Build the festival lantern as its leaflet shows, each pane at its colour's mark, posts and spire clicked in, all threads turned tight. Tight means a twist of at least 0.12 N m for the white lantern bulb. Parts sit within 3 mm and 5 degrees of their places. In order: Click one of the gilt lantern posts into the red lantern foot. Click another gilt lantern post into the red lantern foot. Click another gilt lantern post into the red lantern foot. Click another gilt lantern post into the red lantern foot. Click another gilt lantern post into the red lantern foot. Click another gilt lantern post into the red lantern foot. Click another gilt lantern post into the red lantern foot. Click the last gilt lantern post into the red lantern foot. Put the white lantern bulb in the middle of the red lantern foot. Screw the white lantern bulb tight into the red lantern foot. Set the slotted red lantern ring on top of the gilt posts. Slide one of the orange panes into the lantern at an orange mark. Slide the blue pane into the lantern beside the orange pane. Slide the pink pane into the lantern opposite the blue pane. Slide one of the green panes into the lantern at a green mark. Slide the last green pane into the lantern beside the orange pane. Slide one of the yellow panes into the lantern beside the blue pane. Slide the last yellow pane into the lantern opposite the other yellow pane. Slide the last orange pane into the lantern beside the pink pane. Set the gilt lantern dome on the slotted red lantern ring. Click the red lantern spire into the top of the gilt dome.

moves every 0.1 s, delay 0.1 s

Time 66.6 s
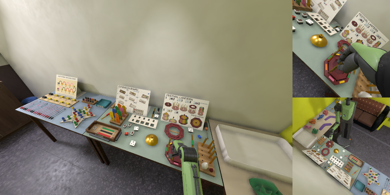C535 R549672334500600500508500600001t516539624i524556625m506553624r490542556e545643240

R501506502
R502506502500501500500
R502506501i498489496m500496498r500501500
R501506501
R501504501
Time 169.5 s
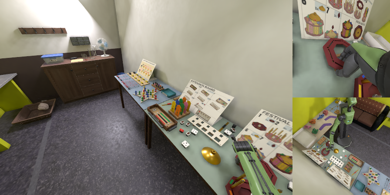C535 R652672318502600507597499477035t515521624i524571625m506572626r490541559e600620251

R499467500499506499500
R499477499499505499500t502517496r500501499
R500487499
hold
hold
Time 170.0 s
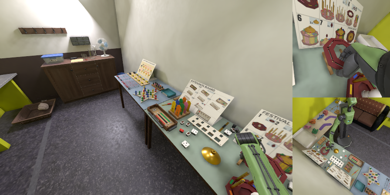C535 R652659319505600506595497469035t515521624i524571625m506572626r490542556e602616252

hold
R494493505499495500500
R486486512498489500500
R472480520497481502500
R459479523495476503500
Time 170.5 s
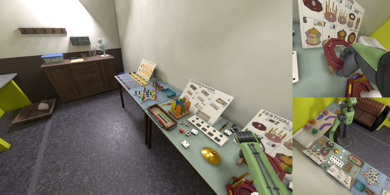C535 R649656321504600505597497476035t516522624i524572625m506572626r490542556e602617253

R448480522494474505500
R442484519494475505500
R439488515494475506500
R438491512495474506500
R436492508496474505500
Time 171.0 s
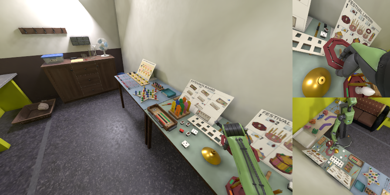C535 R623647330496600495598505519035t516522624i524572625m506572626r490542556e594622257

R435493505498473504500
R435492502500472504500
R435491500502471503500
R435490497504471502500
R436488494507470501500
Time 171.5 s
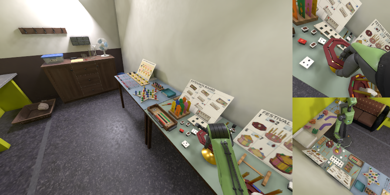C535 R591643332494599490577512563035t516522624i524572625m506572626r490542556e579631258

R443487492509473500500
R452487492509477499500
R466489493508483499500
R477492495506489499500
R488496497
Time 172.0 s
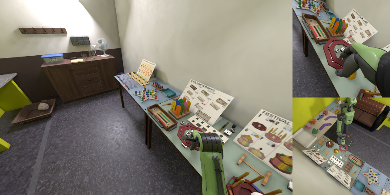C535 R566637328497600501543501590035t516522624i524572625m506572626r490542556e563638252

R495498499501498500500
hold
hold
hold
R500499500501501500500
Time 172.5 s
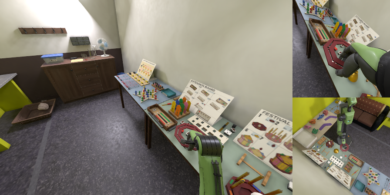C535 R563636327497600503538498593035t516522624i524572625m506572626r490542556e560639251

B500500497
R500500500 B500500489
R500500500500500500500 B500500475
B500500460
B500500448
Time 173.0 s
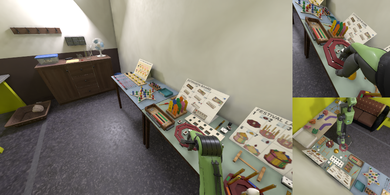C535 R563636328497600504538498592035t516522624i524572625m506572626r490542556e560639251

R501499499 B500500438
B500500430
Rm499490496r500501500 B500500424
B500500421
B500500420
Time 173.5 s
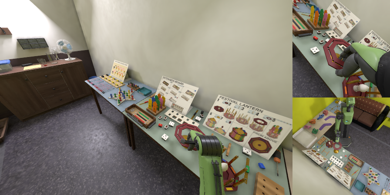C535 R563636327497600504538498592035t516522624i524572625m506571625r490543556e559639252

B500500421
B500500426
B500500433
B500500442
B500500453
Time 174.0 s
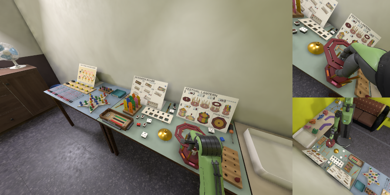C535 R563636328497600504538498592035t516521624i524571625m506571625r490543556e560639252

B500500465
B500500479
hold
R499500501
hold
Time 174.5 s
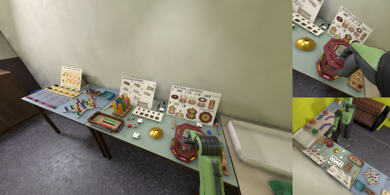C535 R563636328497600504538498592035t516521624i524571625m506571625r490543556e560639251

hold
hold
R500504499
R500508499501499499500
R500507499
hold
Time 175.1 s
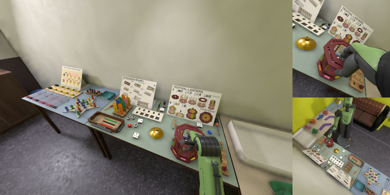C535 R563638328497600504538498593035t516521624i524571625m506571625r490543556e560640249

R500500500
hold
R500500500500500500500
Rt500517496m500491497
R499498501
R492496504501498501500
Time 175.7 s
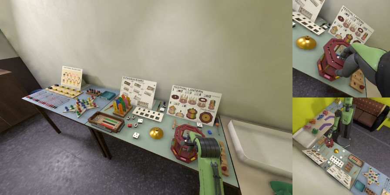C535 R563639328497600504537497593035t516521624i524571625m506571625r490543556e560640248

R485493508501495502500
R482492510501494502500
R485493509501495502500
R491496505501497501500
hold
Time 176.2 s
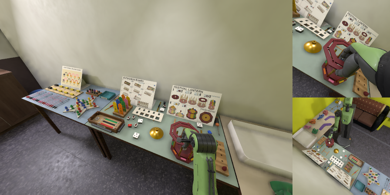C535 R556636331493600505531497595035t516521624i524571625m506571625r490543556e554640253

hold
hold
B500500498
B500500490
B500500478
B500500472
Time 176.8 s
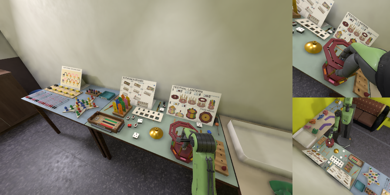C535 R556636331493600505530497595035t516521624i524571625m506571625r490543556e553640253

B500500478
hold
hold
hold
hold
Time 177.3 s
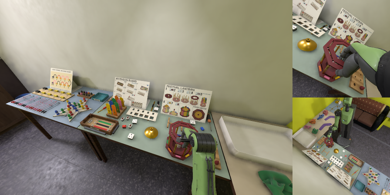C535 R555636331493600505530497595035t516521624i524571625m506571625r490543556e553640254

hold
R500502500
R500505500
R500507500
R500506500
